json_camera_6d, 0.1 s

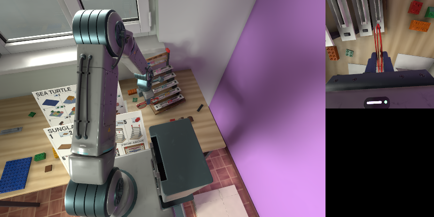R -88 -43 899, 0 55 84, 46 74 -49, 15. Base. Head -104 57. Camera 869, 0 -54 -84
{"arm": {"position": [-0.088, -0.043, 0.899], "rotation": [0.890, -0.383, 0.247, 0.456, 0.743, -0.490], "gripper": 0.015}, "base": [0.000, 0.000, 0.000], "head": [-1.819, 0.999]}

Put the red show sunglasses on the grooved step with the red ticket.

{"arm": {"position": [-0.067, -0.049, 0.907], "rotation": [0.886, -0.393, 0.247, 0.464, 0.743, -0.483], "gripper": 0.013}, "base": [0.000, 0.000, 0.000], "head": [-1.819, 0.999]}
